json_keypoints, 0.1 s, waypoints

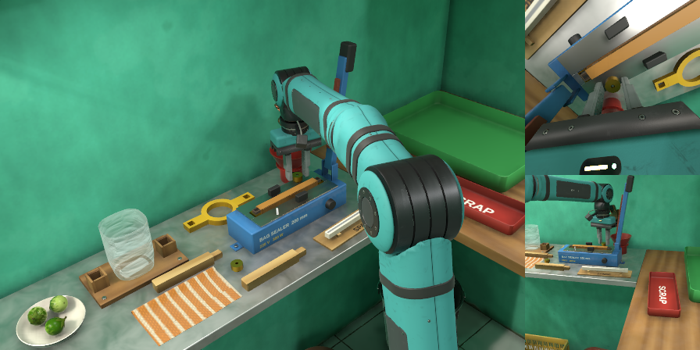R 570 -531 929, 0 0 -100, 64 77 0, 33. Camera 29 486 1656, 45 -72 -53, -87 -49 -7
{"arm": {"points": [570.2, -530.6, 1049.0, 553.0, -550.9, 929.0, 586.7, -510.6, 928.9]}}

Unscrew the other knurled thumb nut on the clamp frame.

{"arm": {"points": [570.6, -530.7, 1048.6, 547.5, -543.8, 928.7, 592.7, -517.1, 928.6]}}
